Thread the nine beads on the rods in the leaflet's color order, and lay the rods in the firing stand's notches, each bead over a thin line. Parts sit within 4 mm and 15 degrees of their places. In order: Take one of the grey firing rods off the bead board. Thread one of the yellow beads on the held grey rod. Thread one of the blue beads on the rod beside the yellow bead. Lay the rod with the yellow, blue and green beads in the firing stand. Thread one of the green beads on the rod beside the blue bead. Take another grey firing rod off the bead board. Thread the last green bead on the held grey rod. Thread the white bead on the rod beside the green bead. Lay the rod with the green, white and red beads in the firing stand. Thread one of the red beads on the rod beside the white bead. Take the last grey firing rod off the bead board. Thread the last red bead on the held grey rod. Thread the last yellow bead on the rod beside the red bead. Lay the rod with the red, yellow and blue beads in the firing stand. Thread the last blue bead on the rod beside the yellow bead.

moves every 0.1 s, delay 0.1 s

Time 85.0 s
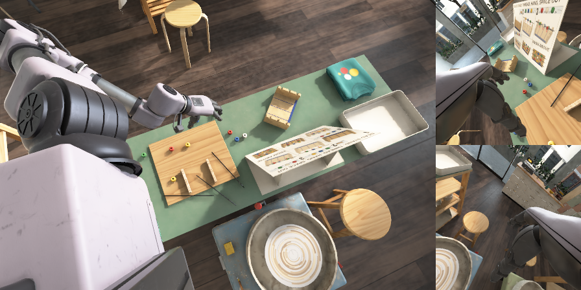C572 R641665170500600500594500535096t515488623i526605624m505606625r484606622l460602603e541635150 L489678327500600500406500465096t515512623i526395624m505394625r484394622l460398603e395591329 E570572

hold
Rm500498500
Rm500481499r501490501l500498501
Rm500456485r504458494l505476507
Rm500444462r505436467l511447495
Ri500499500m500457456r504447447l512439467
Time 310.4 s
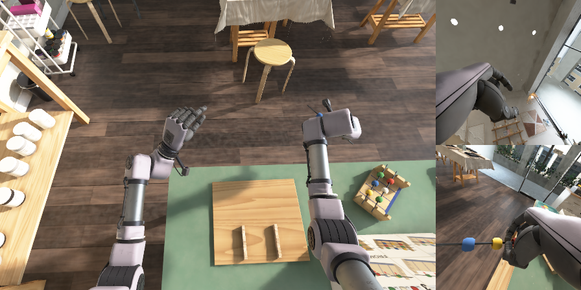C565 R615677346499597525599498510000t516538608i521550610m505544570r489540561l473539556e572641252 L488636340567501575500600499023t515480625i523427626m505456574r489460566l473462559e442653227 E500565

R530508469497519504500
R529508469497519504500
R529508469498519504500
R529508469498520505500
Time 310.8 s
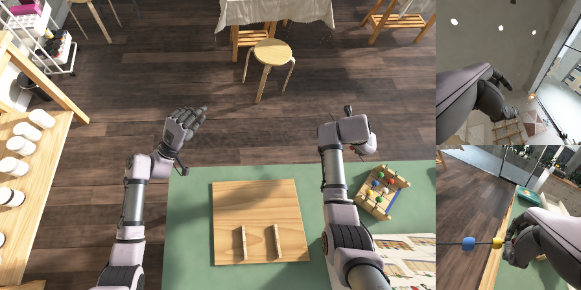C565 R626680334500598522599503486000t516538608i521550610m505544570r489540561l473539556e578641249 L488636340567501575500600499023t515480625i523427626m505456574r489460566l473462559e442653227 E500565

R528507468498520505500
R526507468498519504500
R526508467499519504500
R526508468500519505500
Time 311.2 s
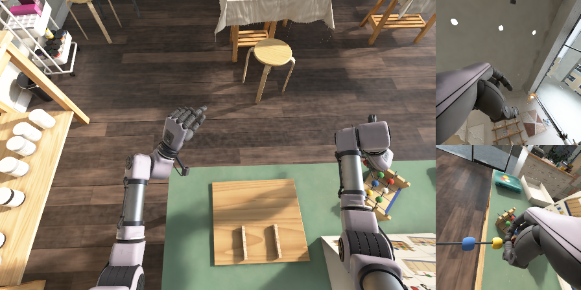C565 R639684319499598520589510455000t516538608i521550610m505544570r489540561l473539556e589640243 L488636340567501575500600499023t515480625i523427626m505456574r489460566l473462559e442653227 E500565

R526507468500520505500
R525506468500520505500
R524507467500519504500
R524507467500519504500
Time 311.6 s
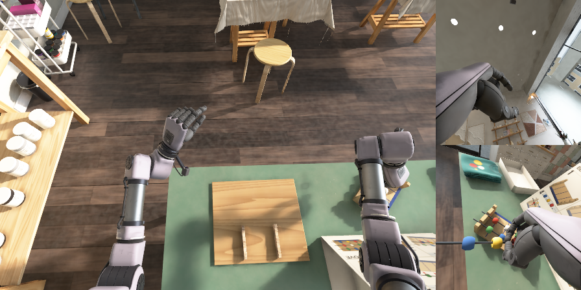C565 R649687306498598521571516432000t516538608i521550610m505544570r489540561l473539556e599638237 L488636340567501575500600499023t515480625i523427626m505456574r489460566l473462559e442653227 E500565

R525508466501519504500
R524509468501519504500
R523512468501518504500
R520514472502516504500
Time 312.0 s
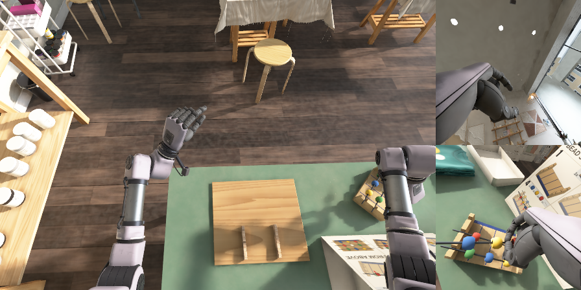C565 R658691294499597522552520417000t516538608i521550610m505544570r489540561l473539556e606635232 L488636340567501574500600499023t515480625i523427626m505456574r489460566l473462559e442653227 E500565

R514517480501512502500
R507517490500506501500
R501512497
Rt501505498i500496498
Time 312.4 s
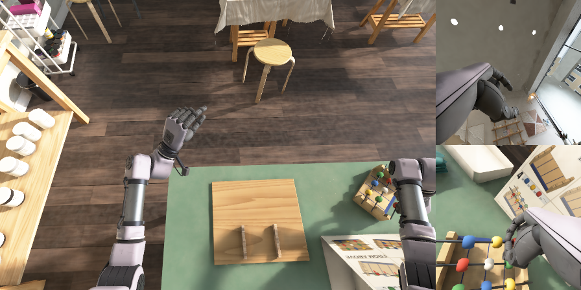C565 R664697285499597524536523409000t516538608i521550610m505544570r489540561l473539556e610633229 L488636340567501575500600499023t515480625i523427626m505456574r489460566l473462559e442653227 E500565

R501500500
hold
hold
R500500500
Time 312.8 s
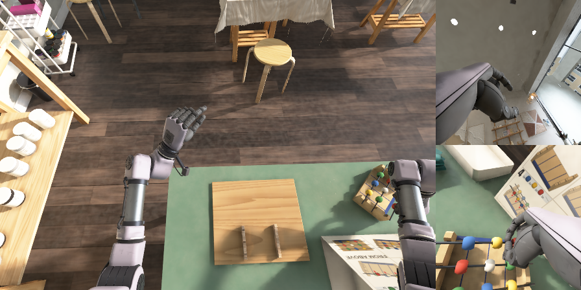C565 R665699285499597524535522409000t515539609i521550610m505544570r489540561l473539556e610633230 L488636340567501575500600499023t515480625i523427626m505456574r489460566l473462559e442653227 E500565

hold
hold
R501500500
hold
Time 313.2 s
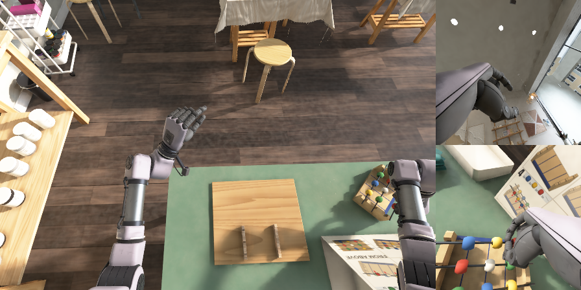C565 R665699285499597524536522409000t515539609i521550610m505544570r489540561l473539556e610633230 L488636340567501575500600499023t515480625i523427626m505456574r489460566l473462559e442653227 E500565

hold
hold
hold
R500504501499503501500
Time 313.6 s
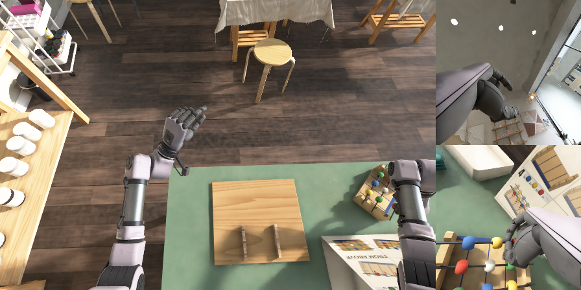C565 R665699285499597524536522409000t515539609i521550610m505544570r489540561l473539556e610633230 L488636340567501575500600499023t515480625i523427626m505456574r489460566l473462559e442653227 E500565

R500509502498506503500
R499512502498506503500
R499513501498504502500
R499513500
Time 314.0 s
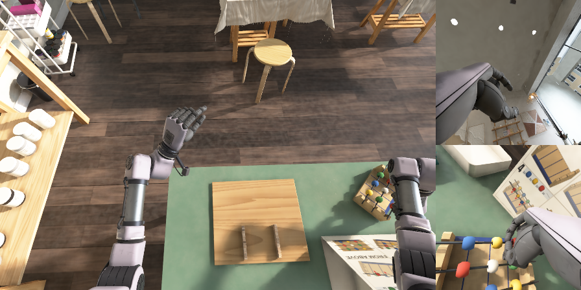C565 R665703285497598522529521407000t515539609i521550610m505544570r489540561l473539556e607631238 L488636340567501575500600499023t515480625i523427626m505456574r489460566l473462559e442653227 E500565

R499511501
hold
R500502499
hold
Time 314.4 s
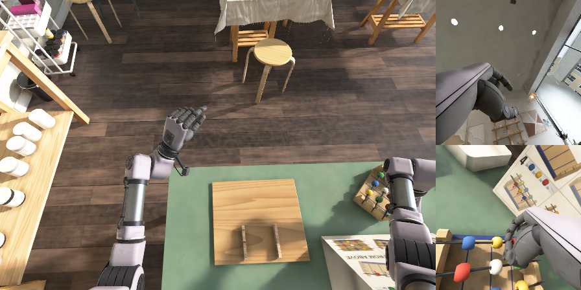C565 R664706285497598521527521406000t515539608i521550610m505544570r489540561l473539556e606631240 L488636340567501575500600499023t515480625i523427626m505456574r489460566l473462559e442653227 E500565

hold
hold
Rt501502499i500498499
Rt500499500i500501500
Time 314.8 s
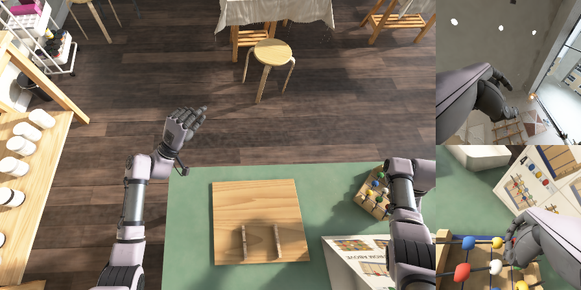C565 R664706285497598521528521406000t515539608i521550610m505544570r489540561l473539556e606631240 L488636340567501575500600499023t515480625i523427626m505456574r489460566l473462559e442653227 E500565

hold
Rt500499500
Rt500499500i500502500
Rt500498500i500502500
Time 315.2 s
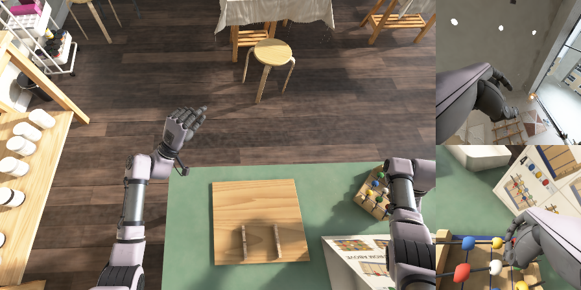C565 R664706285497598521528521406000t515537608i521551610m505544570r489540561l473539556e606631240 L488636340567501575500600499023t515480625i523427626m505456574r489460566l473462559e442653227 E500565

Rt500494500i500506500
Rt501491501i501509500m500500502r500500502l500499502
Rt501494500i501507500m500500504r500500503
Rt500499500r500500504l500499502
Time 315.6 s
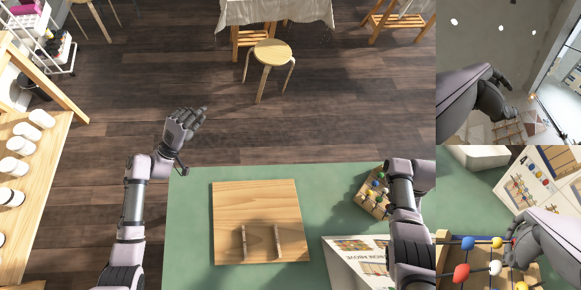C565 R664706285497598521528521406003t515532609i522557610m505544570r489540562l473538557e606631240 L488636340567501575500600499023t515480625i523427626m505456574r489460566l473462559e442653227 E500565

Rt500502500l500500502
Rt500503500m500500501
R500495500
R501487499
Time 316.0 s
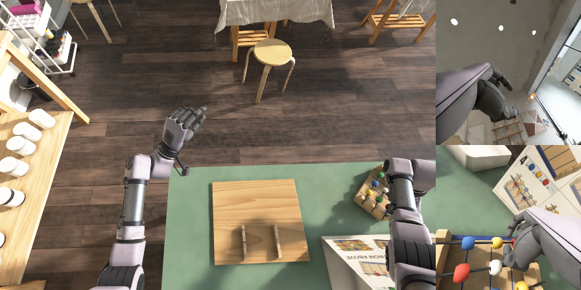C565 R664706285497598521528521406006t516531609i522560610m505544573r489540566l473538559e606631240 L488636340567501575500600499023t515480625i523427626m505456574r489460566l473462559e442653227 E500565

R503476498
R502466498
R501457499
R500450500
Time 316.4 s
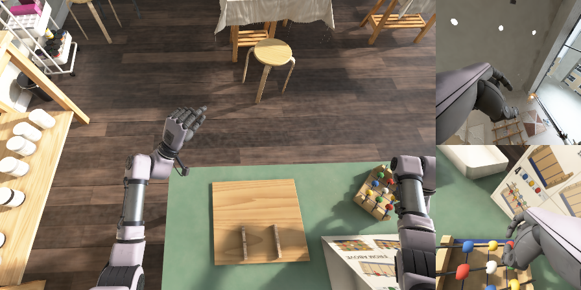C565 R665697285498598521528521406005t516532609i522560610m505544574r489540566l473538560e610631234 L488636340567501575500600499023t515480625i523427626m505456574r489460566l473462559e442653227 E500565

R500452500
R500464500
R500478500
R500491500
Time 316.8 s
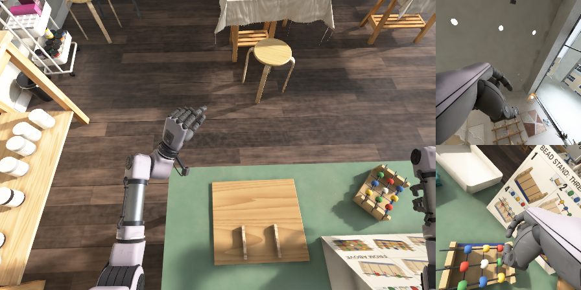C565 R665677285498598521528521406005t516532609i522560610m505544574r489540566l473538560e619625227 L488636340567501575500600499023t515480625i523427626m505456574r489460566l473462559e442653227 E500565

hold
hold
hold
hold
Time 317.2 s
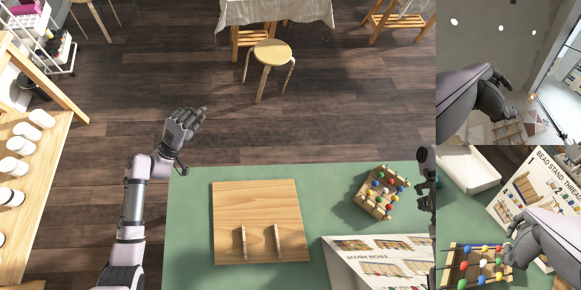C565 R665676285497598521528521406005t516532609i522560610m505544574r489540566l473538560e619625227 L488636340567501575500600499023t515480625i523427626m505456574r489460566l473462559e442653227 E500565

hold
hold
hold
hold
